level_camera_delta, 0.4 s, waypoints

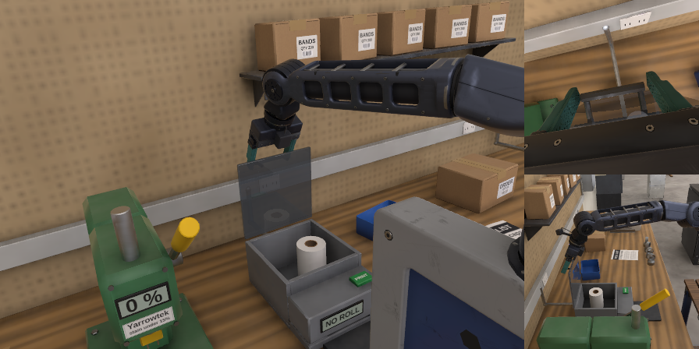R -9 321 899, -22 88 42, 88 0 47, 92. Camera 1508, -3 37 93, 100 8 0

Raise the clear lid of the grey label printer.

R498502506501500500518
